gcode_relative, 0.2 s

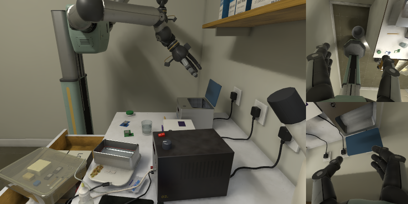R 670 -399 278, 66 -12 -74, 24 97 5, 73, tips 0 -46 145, 23 45 147, 0 45 147, -23 45 147. L 516 -26 431, 0 0 -100, 0 -100 0, 126, tips 0 76 145, 23 -74 147, 0 -74 147, -23 -74 147. Camera 481 -1253 427, -2 94 -34, 100 2 0

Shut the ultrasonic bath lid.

T1 G91 G1 X45.2 Y11.7 Z1.3 A-1.9 B-1.0 C5.7 S73.6
